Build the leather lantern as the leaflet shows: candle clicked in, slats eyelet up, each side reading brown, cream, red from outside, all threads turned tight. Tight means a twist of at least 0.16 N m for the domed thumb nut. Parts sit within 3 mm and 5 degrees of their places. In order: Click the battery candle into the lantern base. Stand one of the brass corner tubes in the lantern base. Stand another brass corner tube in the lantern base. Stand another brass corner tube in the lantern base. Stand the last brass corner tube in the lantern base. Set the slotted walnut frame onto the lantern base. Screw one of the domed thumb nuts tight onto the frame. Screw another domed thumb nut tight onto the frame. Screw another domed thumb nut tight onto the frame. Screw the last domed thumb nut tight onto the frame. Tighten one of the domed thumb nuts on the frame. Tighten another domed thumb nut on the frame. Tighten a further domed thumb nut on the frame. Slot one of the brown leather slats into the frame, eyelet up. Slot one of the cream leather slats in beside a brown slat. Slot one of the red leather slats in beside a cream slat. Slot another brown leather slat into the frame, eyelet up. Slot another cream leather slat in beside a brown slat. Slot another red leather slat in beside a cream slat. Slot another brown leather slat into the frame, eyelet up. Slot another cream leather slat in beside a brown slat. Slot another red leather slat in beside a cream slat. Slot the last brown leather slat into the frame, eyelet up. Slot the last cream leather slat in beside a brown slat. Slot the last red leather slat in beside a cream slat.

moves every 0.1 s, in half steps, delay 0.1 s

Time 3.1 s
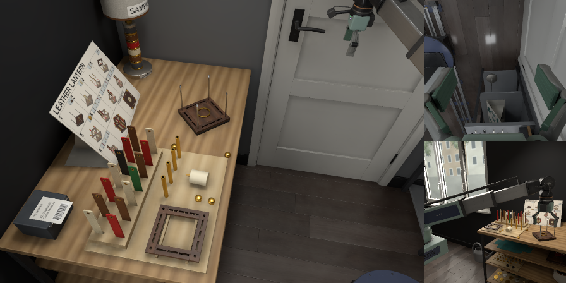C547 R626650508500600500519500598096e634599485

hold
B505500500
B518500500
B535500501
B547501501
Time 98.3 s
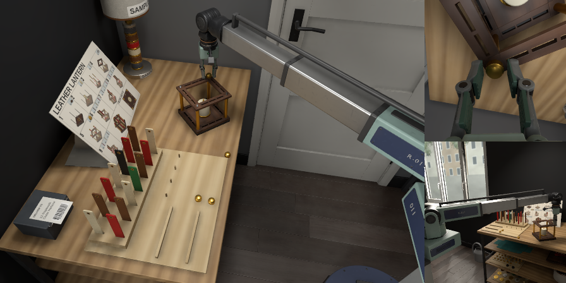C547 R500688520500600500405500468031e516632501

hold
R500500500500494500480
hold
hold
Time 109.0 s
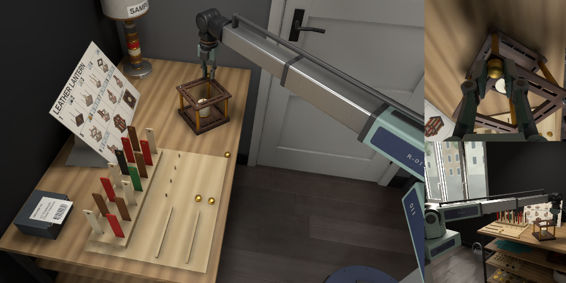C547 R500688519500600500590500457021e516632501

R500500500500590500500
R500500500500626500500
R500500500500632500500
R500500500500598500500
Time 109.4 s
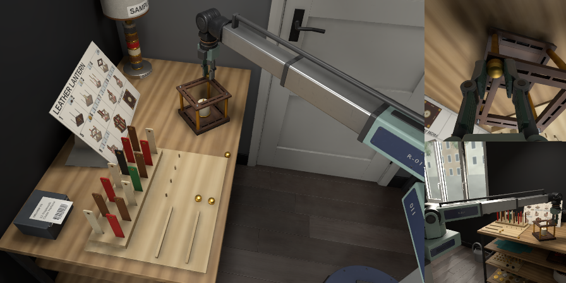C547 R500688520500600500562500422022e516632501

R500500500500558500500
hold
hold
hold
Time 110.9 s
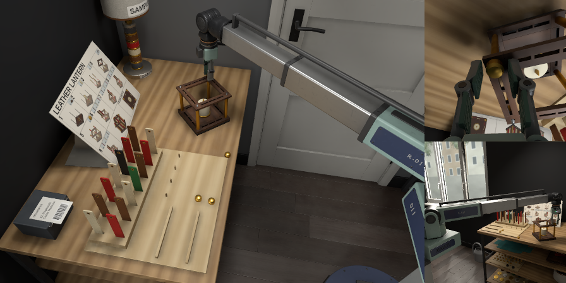C547 R500688520500600500532500405033e516632501

R502440489500484500500
R505446478500468500500
R507464470500456500500
R509482466500450500500
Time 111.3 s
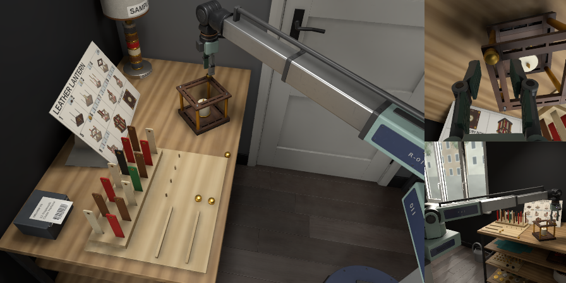C547 R500680518500600500542500409038e517625499

R509494466500450500500
R509500466500450500500
R509504466500450500500
R509504466500448500500
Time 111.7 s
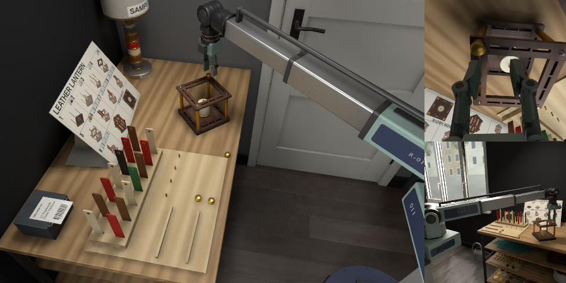C547 R502678511500600500568500427038e519623493

R509506466500448500500
R509506466500448500500
R508506464500448500500
R508506464500448500500
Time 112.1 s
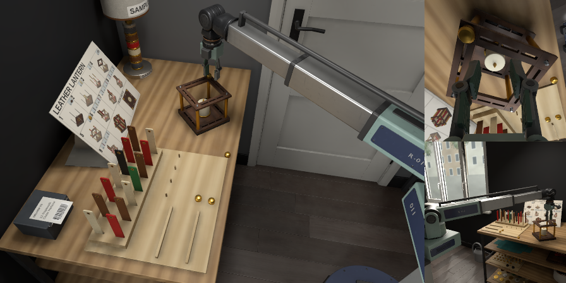C547 R503679506500600500586500449038e520624487

R508506464500450500500
R509506466500450500500
R509506466500450500500
R509506466499448498500
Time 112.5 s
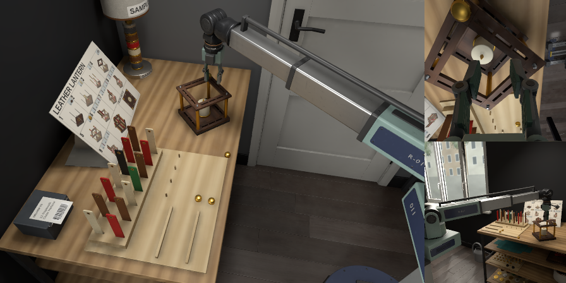C547 R504680500500600500597500476038e522625482

R510506465499448498500
R510506465500448500500
R510506465500450500500
R508506464500450500500
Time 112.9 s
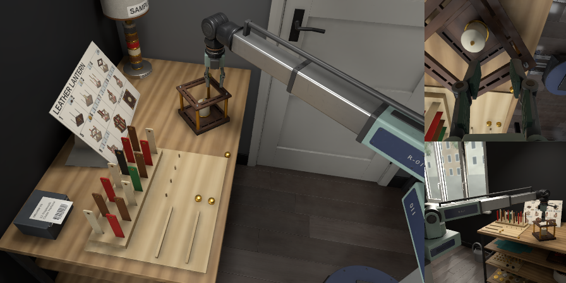C547 R506681495500600500600500501038e523626478

R508506464500450500500
R508506464500448500500
R509504466500448500500
R509504466500448500500
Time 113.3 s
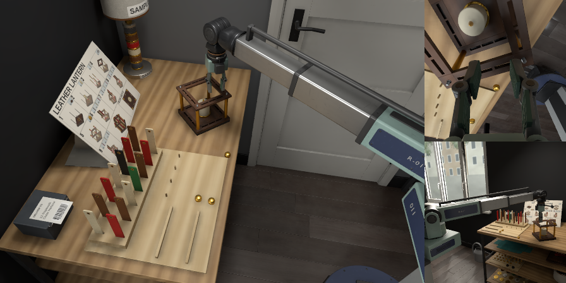C547 R507682489500600500596500529038e525627472

R509506466500450500500
R509506466500450500500
R509506466500450500500
R509506466500448500500
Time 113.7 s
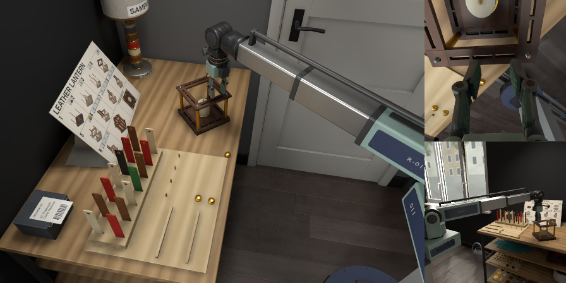C547 R508683484500600500584500555038e526627467

R508506464499448498500
R508506464499448498500
R508504464499450498500
R509504466500450500500
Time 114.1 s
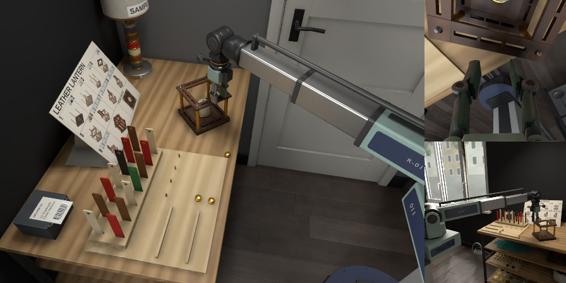C547 R510684477500600500562500579038e528628460

R509504466500450500500
R509506466500448500500
R509506466500448500500
R510506465498448501500
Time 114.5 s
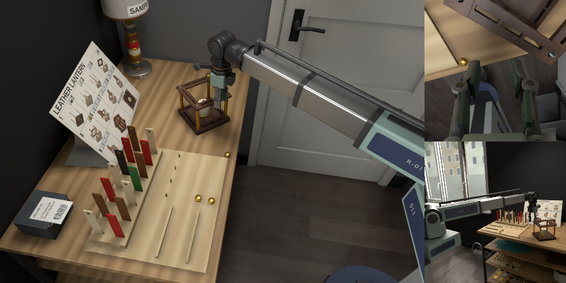C547 R511685473500600500540500592038e529629456

R508506464498450501500
R508506464500450500500
R508506464500450500500
R509506466500448500500
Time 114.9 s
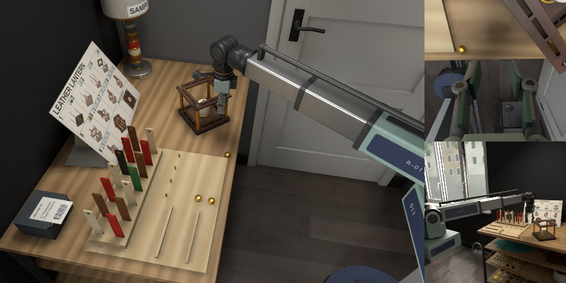C547 R512686466500600500509500600038e531630450

R509506466500448500500
R509508466500448500500
R509510466500450500500
R509512466500450500500
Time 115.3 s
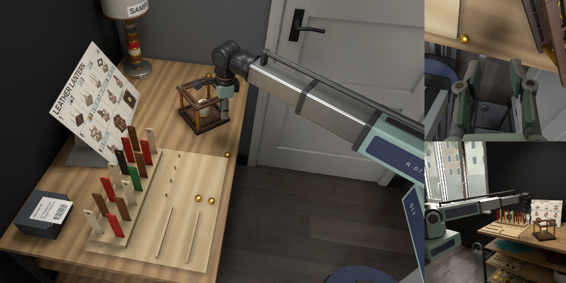C547 R514687461500600500484500599038e532631446

R508514464500450500500
R509516466500452500500
R505512475500464500500
hold
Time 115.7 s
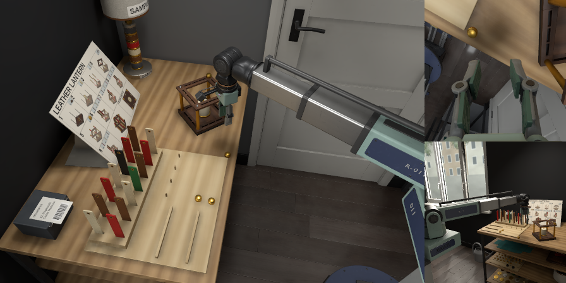C547 R515689456500600500458500591038e534633440

hold
hold
hold
R504510488500484500500
R508518478500468500500
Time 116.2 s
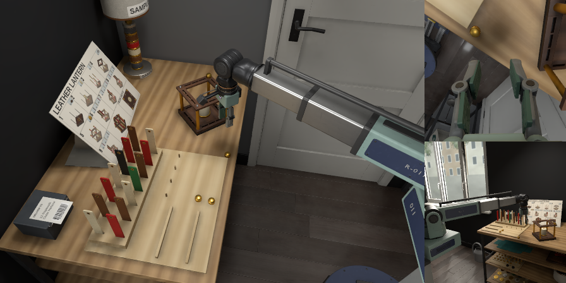C547 R515689455500600500452500588038e535634439

R508528468500454500500
R509534466500450500500
R508542464500450500500
R508554464500450500500
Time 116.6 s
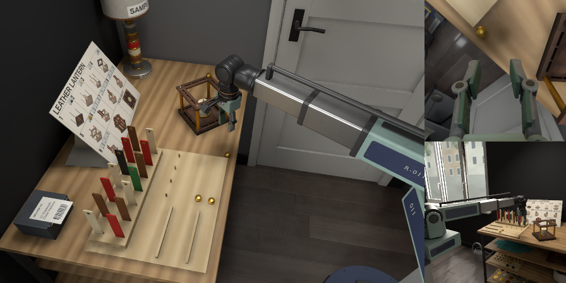C547 R516693451500600500436500577038e536637435

R507578467500452500500
R508598471500458500500
R505596482500470500500
R503582491
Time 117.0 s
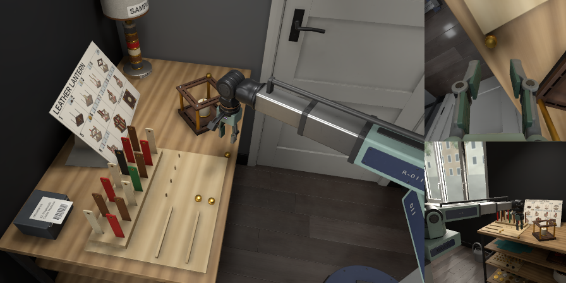C547 R517704445500600500418500557038e537646430

R502552496
hold
hold
hold
